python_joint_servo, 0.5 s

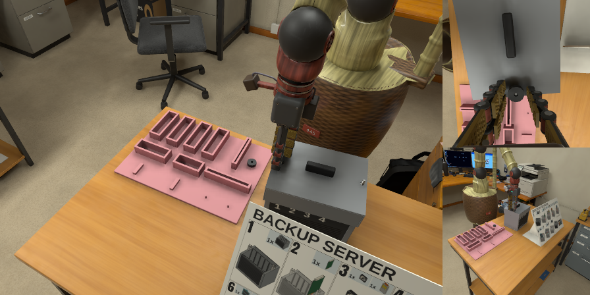R joints -7 5 32 99 0 44 -101, 533 62 210, 0 0 -100, 95 31 0, 35. Torso joints 251. Camera 991 269 737, -54 -43 -72, -64 77 2
arm.servo_j([-0.119, 0.087, 0.555, 1.737, 0.003, 0.762, -1.769])
arm.gripper.move(0.035)
torso.move(0.251)

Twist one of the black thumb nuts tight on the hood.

arm.servo_j([-0.119, 0.084, 0.557, 1.737, 0.005, 0.760, -2.663])
